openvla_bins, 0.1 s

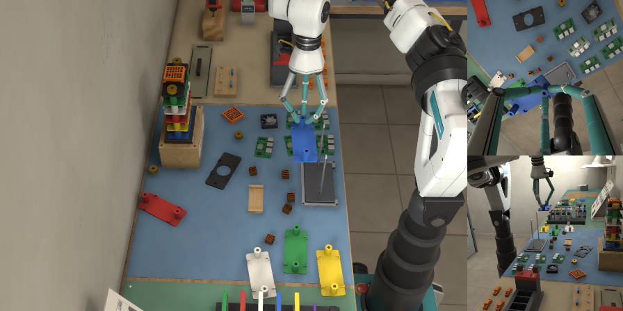R 174 -95 1445, 2 78 62, 93 -24 28, 12, tips 0 -13 199, 10 6 199, -11 6 199. Base. Camera 1283, -2 -65 -76

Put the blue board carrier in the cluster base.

139 124 133 127 131 131 0 128 128 128 128 127 128 128 128 128 128 128 128
